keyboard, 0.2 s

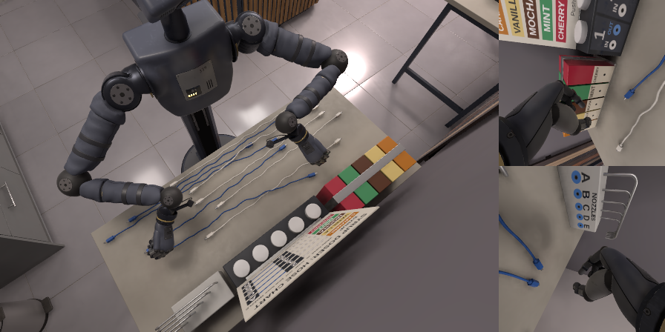R -357 953 76, -73 59 -34, 46 6 -88, 9, tips 15 29 124, 15 62 125, 6 43 74, -10 40 66, -21 39 59. L 251 908 417, 59 76 28, -37 -5 93, 12, tips 15 -27 125, 15 -65 125, 6 -44 74, -10 -40 66, -21 -39 60. Base. Camera 1937, -2 92 38, 100 2 0

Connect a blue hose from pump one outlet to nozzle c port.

R> f23 w1 z3 L> a3 f44 s11 i3 e1 l7
